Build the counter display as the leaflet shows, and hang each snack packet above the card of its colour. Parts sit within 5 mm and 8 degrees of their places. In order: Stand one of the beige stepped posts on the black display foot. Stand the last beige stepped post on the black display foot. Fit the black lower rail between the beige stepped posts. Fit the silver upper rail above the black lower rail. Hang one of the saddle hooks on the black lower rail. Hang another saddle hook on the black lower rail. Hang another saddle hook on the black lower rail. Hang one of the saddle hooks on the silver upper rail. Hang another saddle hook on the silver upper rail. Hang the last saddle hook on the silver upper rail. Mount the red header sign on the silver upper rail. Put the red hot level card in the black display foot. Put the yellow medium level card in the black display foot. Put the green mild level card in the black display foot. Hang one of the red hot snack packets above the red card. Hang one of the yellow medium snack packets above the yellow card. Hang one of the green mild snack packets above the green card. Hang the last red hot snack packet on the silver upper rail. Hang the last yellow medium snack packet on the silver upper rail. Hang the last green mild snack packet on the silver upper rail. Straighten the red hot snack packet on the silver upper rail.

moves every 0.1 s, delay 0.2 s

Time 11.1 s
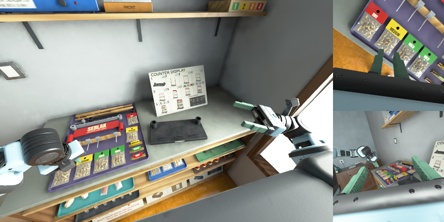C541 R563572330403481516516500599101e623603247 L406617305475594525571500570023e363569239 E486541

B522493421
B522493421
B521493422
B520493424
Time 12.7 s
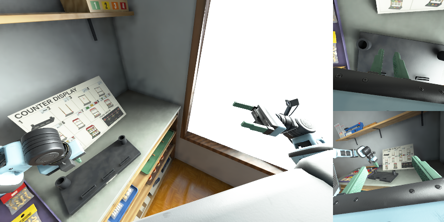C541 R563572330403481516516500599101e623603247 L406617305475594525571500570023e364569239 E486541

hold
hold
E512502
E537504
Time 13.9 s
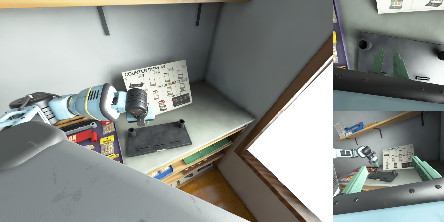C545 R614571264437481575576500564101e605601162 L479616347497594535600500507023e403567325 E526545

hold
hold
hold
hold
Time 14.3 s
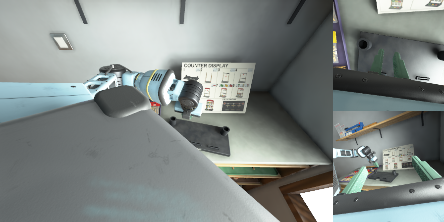C547 R619570219469481593595500532101e573601127 L524615347511594534595500470023e446567354 E548547

hold
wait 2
L496501504499498499500
L492502509498494498500
L485503515496490496500
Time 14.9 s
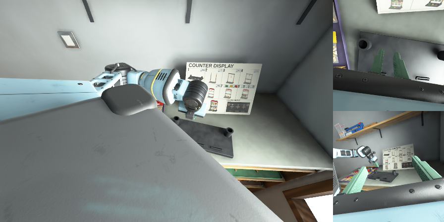C547 R618570214472481594596500528101e569600125 L528615346512594533594500466023e450567356 E550547

L479504521494487495500
L475504525493485495500
L474504526493484494503
L473503527494484494500
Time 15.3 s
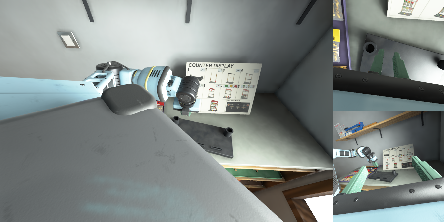C547 R618570214472481594596500528101e569600125 L522616352513595529598493480023e441565355 E550547

L472503527494484494500
L471502528493484494500
L471502528493484494500
L471502528493483494500
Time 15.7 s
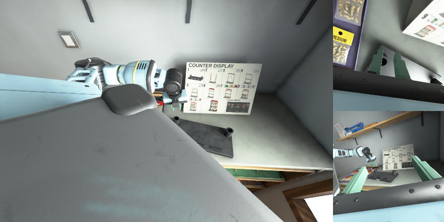C547 R618570214472481594596500528101e569600125 L511618364515596523598483505026e426560352 E550547

L471501528493483494500
L471501527493484494500
L472502527493484494503
L473502527493484494500
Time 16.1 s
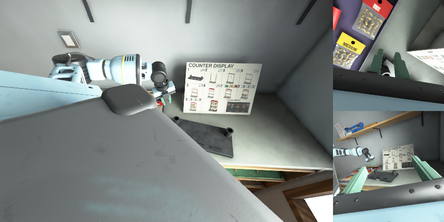C547 R618570214472481594596500528101e569600125 L498618376519597516592476532026e414553347 E550547

L474502527494484494500
L474503526494484494500
L475504525493484494500
L477505525493484494500
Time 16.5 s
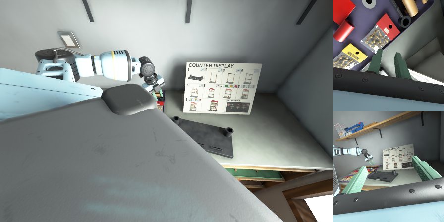C547 R618570214472481594596500528101e569600125 L486619388525596511578473556029e408549344 E550547

L479506523493484494500
L481507522494483494500
L483508522494483494500
L485510520493484494500
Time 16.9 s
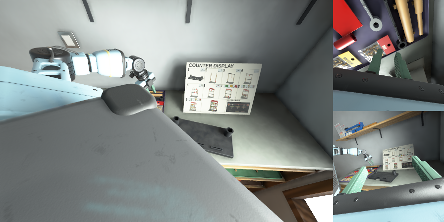C547 R618570214472481594596500528101e569600125 L476621399532594508560473576029e406548343 E550547

L488511519493484494500
L490512518493484494500
L492514517494484494500
L495515515494484494500
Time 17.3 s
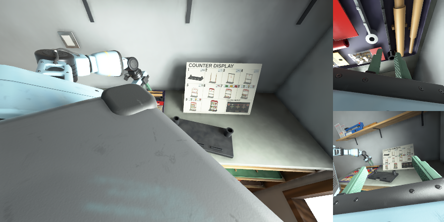C547 R618570214472481594596500528101e569600125 L470624407539592507539477589029e408550344 E550547

L498515512494485495500
L499512509496489496500
L500508505497493498500
L500503503
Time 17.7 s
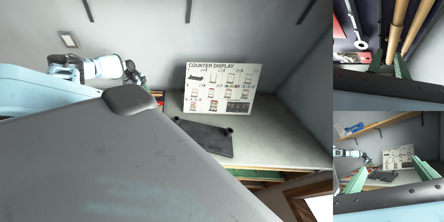C547 R618570214472481594596500528101e569600125 L467631415546588508511485598029e412555346 E550547

L500501501500499500500
L500500500
hold
hold
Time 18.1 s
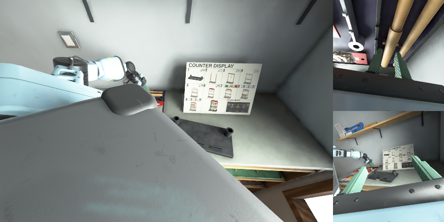C547 R618570214472481594596500528101e569600125 L467633417547588508505488599029e413557346 E550547

hold
hold
L499500500
hold
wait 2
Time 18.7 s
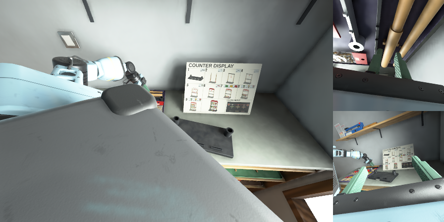C547 R618570214472481594596500528101e569600125 L467633417547588509505488599029e413556346 E550547

L503501500500500499500
L507502500
L510504501501500499500
L511505502501500499500
L509506501e507502504
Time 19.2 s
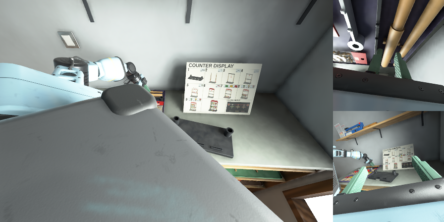C547 R618570214472481594596500528101e569600125 L469634417548587509505487599029e413557347 E550547

L508507501
L506508501
L504509500
L502506500
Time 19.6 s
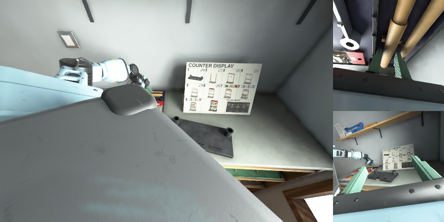C547 R618570214472481594596500528101e569600125 L472636417549587509504487599029e416558348 E550547

L502504500
hold
hold
L499500500500500500472
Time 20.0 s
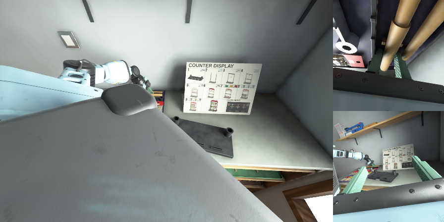C547 R618570214472481594596500528101e569600125 L474639417549587509504487599029e418560348 E550547

hold
hold
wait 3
L500495500
L500490501
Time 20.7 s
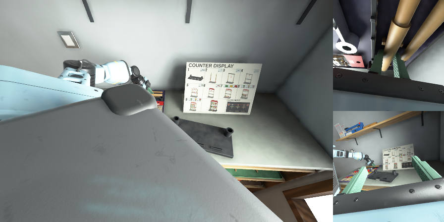C547 R618570214472481594596500528101e569600125 L473639417549587509504487599023e418560348 E550547

L501483500
L502478499501501500500
L504475498505504501500
L507477496507507502500
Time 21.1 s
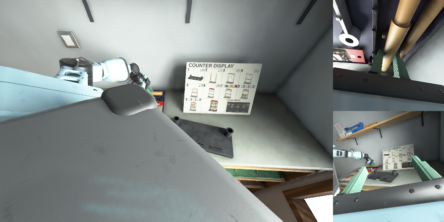C548 R618570214472481594596500528101e569600125 L474634417549587509505487599023e416558348 E550547

L511480493510510502500
L514482491512512503500
L516483489513513503500
L518484487513513503500
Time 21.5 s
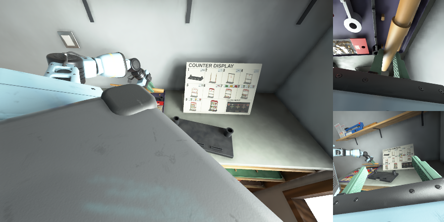C548 R618570214472481594596500528101e569600125 L477624415548587515517474595023e412553346 E550547

L521484485513513503500
L522484485513513503500
L524485483513513503500
L526486482513512503500
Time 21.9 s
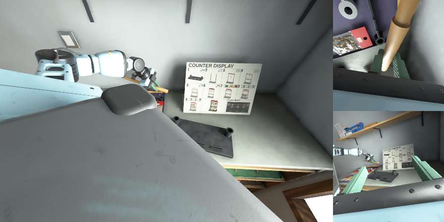C547 R618570214472481594596500528101e569600125 L486617409547585523536457583023e408549344 E550547

L527486480513512504500
L528486479513513504500
L529487478513513503500
L531488477513513503500
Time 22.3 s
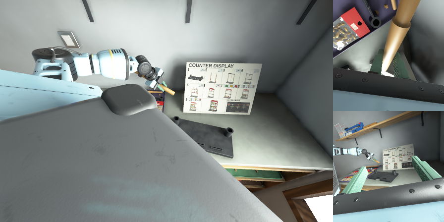C547 R618570214472481594596500528101e569600125 L497611400547582531553445564023e407548344 E550547

L532489477513513503500
L532490476513513503500
L532490475513513504500
L533491475513513504500
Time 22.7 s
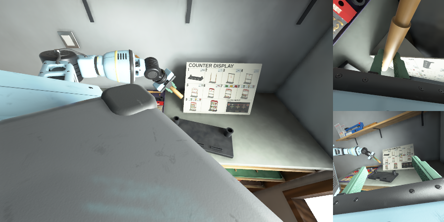C547 R618570214472481594596500528101e569600125 L510606390550578538567437540023e410550345 E550547

L534492475513513503500e522509510
L534493474513513503500e523510510
L533492474513513503500
L533495473513512503500
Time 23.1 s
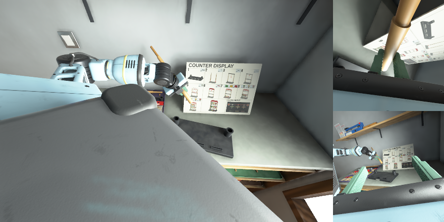C547 R618570214472481594596500528101e569600125 L525602379554572543576436513023e418555349 E550547

L533494474513513503500
L533496474513513504500
L533497475513513504500
L532499475513513503500
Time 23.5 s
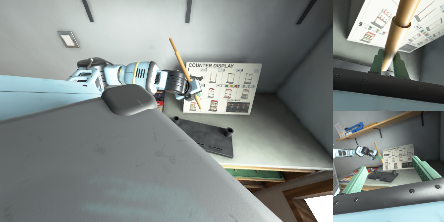C547 R618569214472481594596500528101e569600125 L537600368558567546579439489023e429561353 E550547

L531499475513513503500
L530500475513513503500
L529501477513513503500
L528502478513513503500e528504500
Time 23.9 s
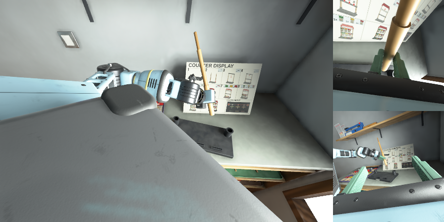C547 R618569214472481594596500528101e569600125 L553599356565560547576451458023e443567355 E550547

L526503478512513503500
L525504479512513503500
L523506480513513504500
L522506482513513503500
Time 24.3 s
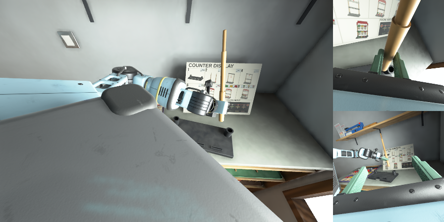C547 R618570214472481594596500528101e569600125 L565600347571555545568465436023e456569355 E550547

L520508484513513503500
L517509485513513503500
L515509487512513503500
L513509489511512503500
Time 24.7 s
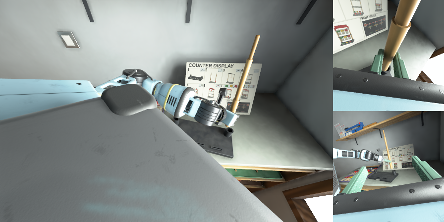C547 R618570214472481594596500528101e569600125 L575603339576550541555483418023e465571353 E550547

L509507491509509502500
L505505495506505501500
L502503498
L501501499500501500500
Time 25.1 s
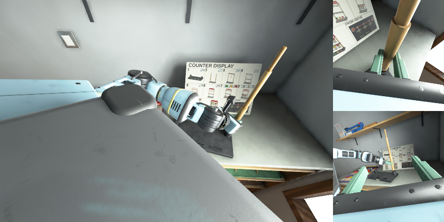C547 R618570214472481594596500528101e569600125 L580607335580547537543498410023e469572353 E550547

hold
hold
L499501500
L499502500
L499503500501500500500
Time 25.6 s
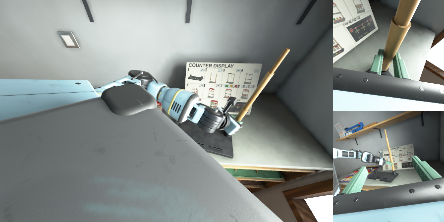C547 R618570214472481594596500528101e569600125 L580607334581547536540500409023e470572352 E550547

L499503500
L500504500
L500504500
L500504500
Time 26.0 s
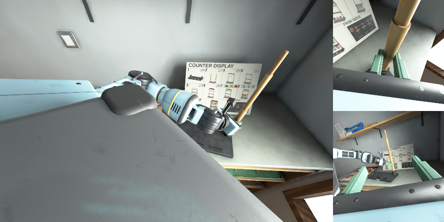C547 R618570214472481594596500528101e569600125 L580608334581546536541500409023e470573352 E550547

L500504500
L500504500
L500503500
hold
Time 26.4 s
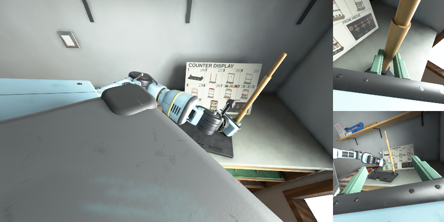C547 R618570214472481594596500528101e569600125 L580610334581546536541500409023e470574352 E550547

hold
hold
L499507500
L499514500
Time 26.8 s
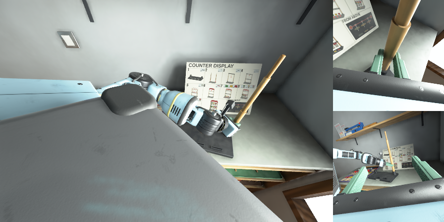C547 R618570214472481594596500528101e569600125 L580611334581546536541500409023e470574352 E550547

L500518500
L500517499500500500500
L499512499
L499506500
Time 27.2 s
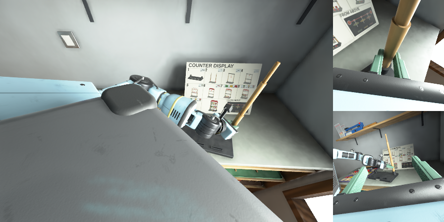C548 R618570214472481594596500528101e569600125 L580616334581546536541500409023e469577351 E550547

hold
hold
hold
L500502500499500501510
hold
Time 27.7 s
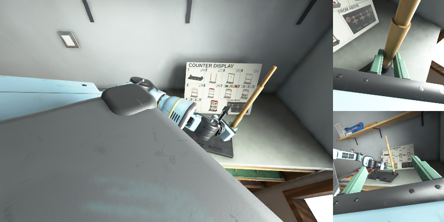C547 R618570214472481594596500528101e569600125 L580619334581546536540500409023e469579350 E550547

L500500500500500500500
hold
L498499500
L494497498
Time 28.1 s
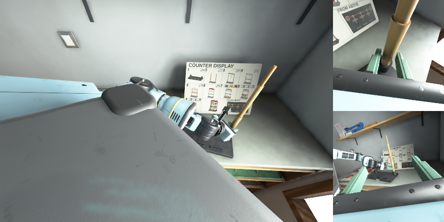C547 R618570214472481594596500528101e569600125 L580620334581546536540500409033e469579350 E550547

L489494496
L483490493
L478487493501501499500
L474483496502502497500
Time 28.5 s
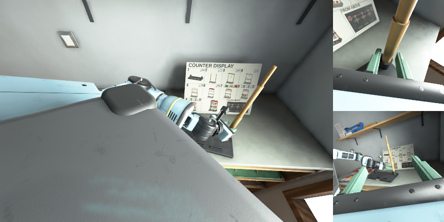C547 R618570214472481594596500528101e569600125 L577618333581546536541500409033e467578351 E550547

L469480501504505494500
L465476508506509492500
L461475514507511492497
L459476520508512493500
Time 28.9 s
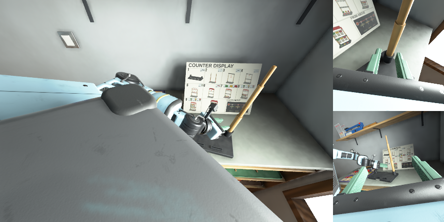C547 R618570214472481594596500528101e569600125 L566611332585541534537501407033e455575353 E550547

L458481524508513496500
L458485526508514499500
L458488529508513503500
L458492531507512506500
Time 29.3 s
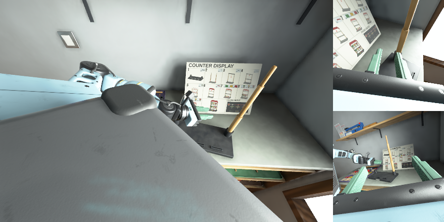C547 R618570214472481594596500528101e569600125 L548601340593529522520509403030e427563352 E550547

L466495526505510506497
L480499516503506504497
L490500508502503502500
L493501506501501502500
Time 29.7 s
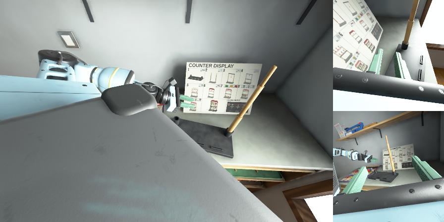C547 R618570214472481594596500528101e570600125 L530597353594534509501521402027e408550344 E550547

L492501507501501502500
L492500507501502502500
Re500500500 L492499507501502502500e498490498
Re500499500 L492499506501501503500e499487499
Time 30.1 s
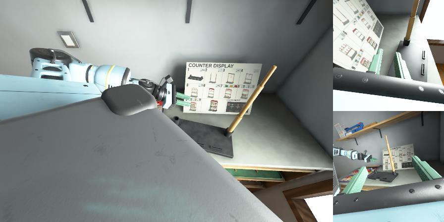C547 R618570214472481594596500528101e569600125 L526597355593536507498523403027e405548342 E550547

L492500506501502503500e500485500
L492500507501502503500
L492498507501502502500
L483500515502503505500
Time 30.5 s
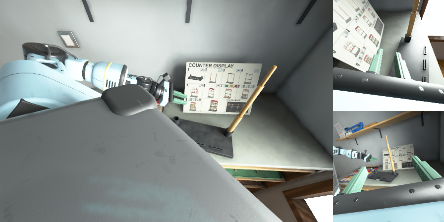C547 R618570214472481594596500528101e569600124 L523597357592539505495524403027e404544341 E550547

L469502527504506510500
L460504534505507514500
L458506536505505516497
L460508535504503517497
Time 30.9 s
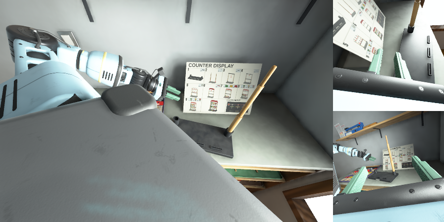C547 R618569214472481594596500528101e569600124 L513597366587549501485528405027e404534340 E550547

L461509535504502518500
L462510534504501519500
L464511533503500518500
L466511531503498518500
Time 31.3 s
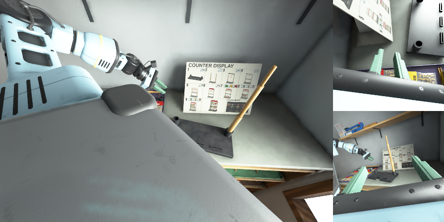C547 R618569214472481594596500528101e569600124 L495601382571570501474529408024e408520339 E550547

L467512530503497518500e527481507
L468512528503497518500
L469513527503496518500
L470515526503494518500
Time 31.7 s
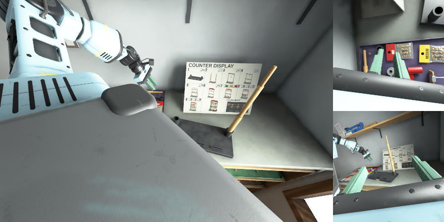C548 R618569214472481594596500528101e570600125 L482605394553585505469525408024e418512342 E550547

L472514524504494517500
L473514522503493517500
L474514522503493517500
L475514521503492517500
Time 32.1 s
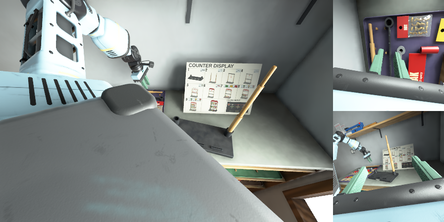C547 R618570214472481594596500528101e569600125 L468613407525596513471520407024e431509346 E550547

L476514519504492517500
L476515517504492516500
L477515515503491516500
L478515514503490516500
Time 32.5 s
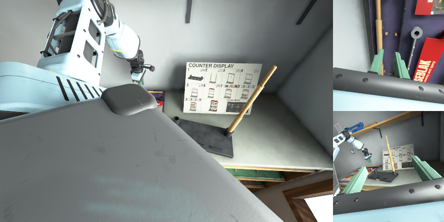C548 R618570214472481594596500528101e570600125 L457619416498598519477518404024e447512351 E550547

L480516514504490516500e529526507
L481516512504490515500e522529507
L482515511504491514500e519530506
L486512508503493512500e515526504
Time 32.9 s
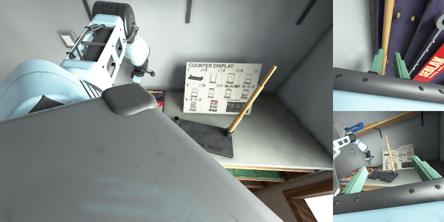C547 R618570215472481594596500528101e569600125 L448627422472594521488518402024e462522354 E550547

L490508506503494508500e509519502
L495504503502497504500e504511501
hold
L500500500500500501500
